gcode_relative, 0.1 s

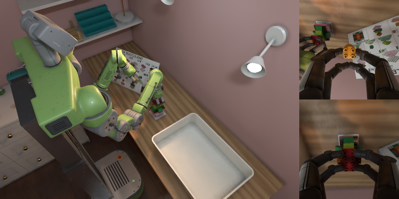R 512 39 142, 0 1 -100, 4 100 1, 20, tips 18 -18 130, 18 17 130, -18 18 130, -18 -18 130. L 457 201 281, 42 0 -91, 0 100 -1, 25, tips 18 20 146, 18 -20 146, -18 -5 141, -18 5 141. Base. Camera 39 -670 1195, 33 55 -77, 83 -55 -4

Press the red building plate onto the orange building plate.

T1 G91 G1 X0.0 Y0.0 Z-3.2 A0.0 B0.0 C0.0 S4.8
T1 M100 (index) 0.0 -1.0 -0.3
T1 M100 (middle) 0.0 -1.1 -0.4
T2 G91 G1 X0.0 Y0.0 Z0.0 A0.0 B0.0 C0.0 S10.0
